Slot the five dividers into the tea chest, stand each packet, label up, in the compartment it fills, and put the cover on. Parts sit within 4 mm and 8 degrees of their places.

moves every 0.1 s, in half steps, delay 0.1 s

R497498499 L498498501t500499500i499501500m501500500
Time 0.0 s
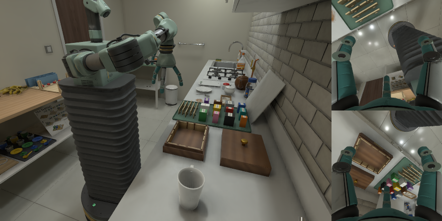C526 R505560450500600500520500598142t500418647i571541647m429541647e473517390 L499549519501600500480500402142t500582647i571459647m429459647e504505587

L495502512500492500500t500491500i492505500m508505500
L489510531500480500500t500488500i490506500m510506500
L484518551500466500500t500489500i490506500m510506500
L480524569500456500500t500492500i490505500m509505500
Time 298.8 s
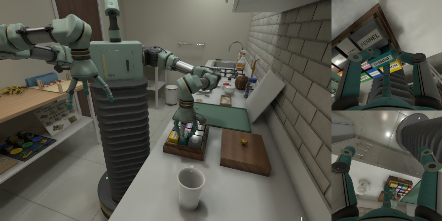C526 R432560403500600500549500587142t500418646i571541646m429541646e362510403 L527607412501600500468500405033t500523646i521487646m478487646e563557471

Li484503494
hold
Lm515503494
Lt500497499i488504495m512503496
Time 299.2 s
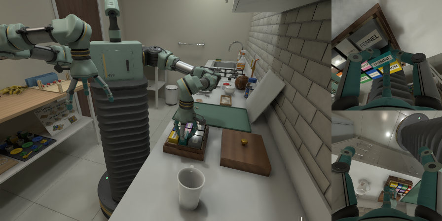C526 R432560403500600500549500587142t500418646i571541646m429541646e362510403 L527608412501600500469500405033t500523646i521487646m478487646e563557471

Lt500499500i495501499m505501499
Lt500501500i501500500m499500500
Lt500502500i502499500m499499500
Lt500503500i503498500m498498500
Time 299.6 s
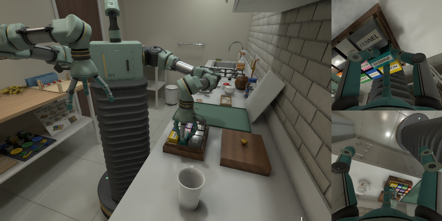C526 R432560403500600500549500587142t500418646i571541646m429541646e362510403 L527608412501600500469500405035t500524646i523487646m477487646e563557471

Lt500504500m498498500
Lt500503500
Li500500499
hold
Li499500500
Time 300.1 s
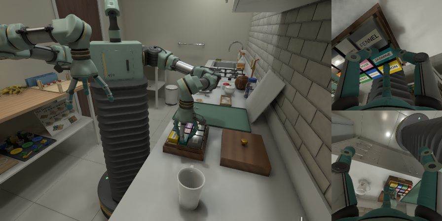C526 R432560403500600500549500587142t500418646i571541646m429541646e362510403 L527608412501600500469500405041t500528646i524485646m474485646e563557471

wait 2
L510484502t500501500i501500501m500501500
L524472503
L553466502500498500500
L581472503
L611482501
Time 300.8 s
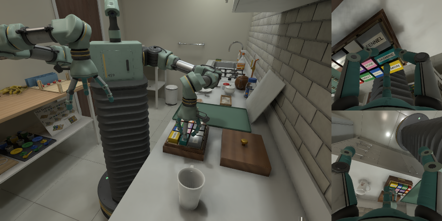C526 R432560403500600500549500587142t500418646i571541646m429541646e362510403 L531605412501600500469501405042t500528646i525485647m474485646e564555472

L632490501
L642494500
L648494499e516484526
L649496501e510490519
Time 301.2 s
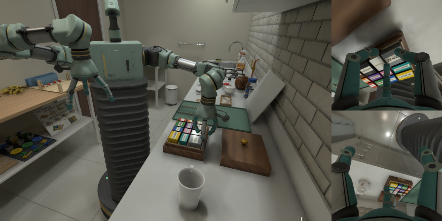C526 R432560403500600500549500587142t500418646i571541646m429541646e362510403 L551603411500600501469501405042t500529646i525485647m474485646e568551478

L647496500497500499500e506488508
L640496501e502486499
L632496501
L615496501
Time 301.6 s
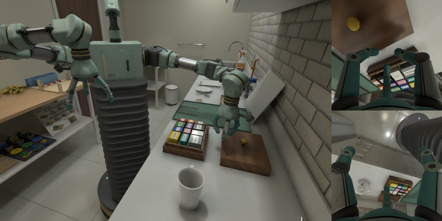C526 R432560403500600500549500587142t500418646i571541646m429541646e362511403 L574603411500600500469500405042t500529646i525485647m474485646e570548481

L600496502
L580496501
L564496502
L544496502
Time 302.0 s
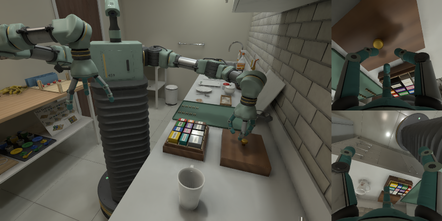C526 R432560403500600500549500587142t500418646i571541646m429541646e362511403 L592603411500600500469500405042t500529646i525485647m474485646e569546478

L528498501
L513500502
L505502502
hold
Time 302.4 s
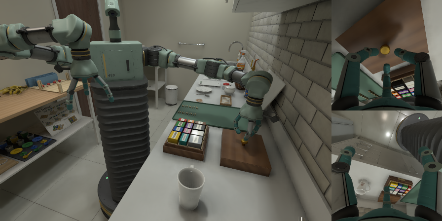C526 R432560403500600500549500587142t500418646i571541646m429541646e362511403 L595603410500600500469500405042t500529646i525485647m474485646e568545476

hold
hold
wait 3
L493496504
hold
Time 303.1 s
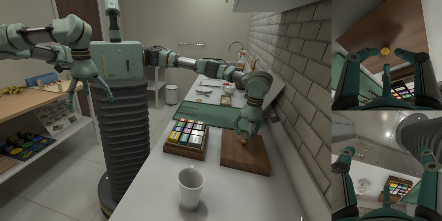C526 R432560403500600500549500587142t500418646i571541646m429541646e362511403 L596604410500600500469500405042t500529646i525485647m474485646e568545476

hold
hold
hold
L501514506
L506532508
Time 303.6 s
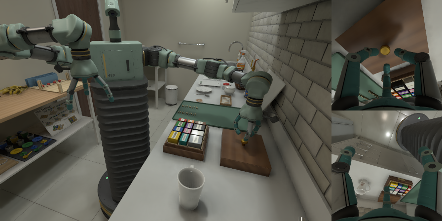C526 R432560403500600500549500587142t500418646i571541646m429541646e362511403 L595604410500600500469500405042t500529646i525485647m474485646e568545476

L506546508
L503544505498500501500
L499530503
hold
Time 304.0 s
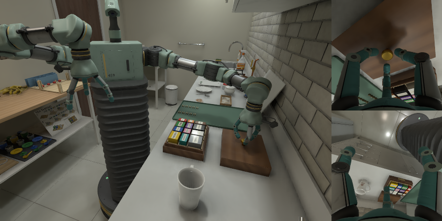C526 R432560403500600500549500587142t500418646i571541646m429541646e362511403 L597611411500600500469500405042t500529646i525485647m474485646e568548476

L495502503500500500500
hold
L495496503
hold
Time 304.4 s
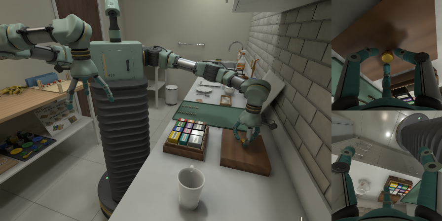C526 R432560403500600500549500587142t500418646i571541646m429541646e362511403 L596612411500600500469500405042t500529646i525485647m474485646e568550476

Lt500496500i496503500m504502500
hold
Li496503500
Lt500496500i496503500m504502500
Lt500496500i496503500
